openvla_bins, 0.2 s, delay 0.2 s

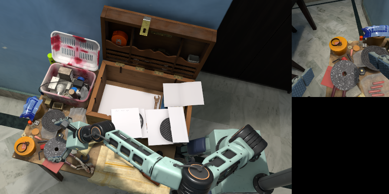R -372 180 1083, -80 22 56, 4 -91 41, 134. Camera 1240, 11 -44 -89

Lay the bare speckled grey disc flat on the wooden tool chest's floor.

126 137 145 128 128 128 247
